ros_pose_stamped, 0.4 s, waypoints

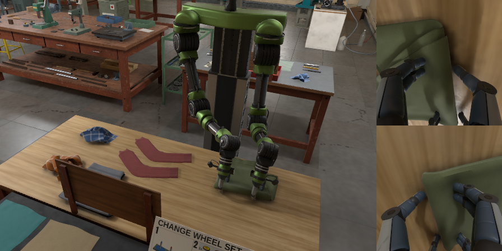R 518 174 824, -17 1 -99, -99 1 17, 54, tips 0 -36 145, 12 35 146, -12 35 146. L 504 339 824, -16 3 -99, 97 -19 -16, 55, tips 0 37 146, 12 -35 146, -12 -35 147. Base. Camera 1589 381 1832, -79 -30 -53, -37 93 3
right_pose: {position: {x: 0.5179, y: 0.1739, z: 0.8240}, orientation: {x: 0.702, y: -0.707, z: -0.061, w: 0.057}}
right_gripper: {position: 0.0541}
right_thumb: {thumb_x: 0.0000, thumb_y: -0.0364, thumb_z: 0.1453}
right_index: {index_x: 0.0115, index_y: 0.0347, index_z: 0.1461}
right_middle: {middle_x: -0.0115, middle_y: 0.0349, middle_z: 0.1464}
left_pose: {position: {x: 0.5040, y: 0.3387, z: 0.8236}, orientation: {x: -0.769, y: -0.634, z: 0.052, w: 0.061}}
left_gripper: {position: 0.0548}
left_thumb: {thumb_x: 0.0000, thumb_y: 0.0369, thumb_z: 0.1457}
left_index: {index_x: 0.0115, index_y: -0.0348, index_z: 0.1462}
left_middle: {middle_x: -0.0115, middle_y: -0.0353, middle_z: 0.1468}
base: {forward: 0.0000, left: 0.0000, turn_left: 0.000}

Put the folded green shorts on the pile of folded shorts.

right_pose: {position: {x: 0.5143, y: 0.1737, z: 0.8230}, orientation: {x: 0.702, y: -0.707, z: -0.061, w: 0.057}}
right_gripper: {position: 0.0445}
right_thumb: {thumb_x: 0.0000, thumb_y: -0.0314, thumb_z: 0.1453}
right_index: {index_x: 0.0115, index_y: 0.0307, index_z: 0.1461}
right_middle: {middle_x: -0.0115, middle_y: 0.0299, middle_z: 0.1463}
left_pose: {position: {x: 0.5011, y: 0.3394, z: 0.8225}, orientation: {x: -0.766, y: -0.637, z: 0.054, w: 0.061}}
left_gripper: {position: 0.0446}
left_thumb: {thumb_x: 0.0000, thumb_y: 0.0319, thumb_z: 0.1457}
left_index: {index_x: 0.0115, index_y: -0.0298, index_z: 0.1472}
left_middle: {middle_x: -0.0115, middle_y: -0.0303, middle_z: 0.1468}
base: {forward: -0.0001, left: 0.0000, turn_left: 0.000}
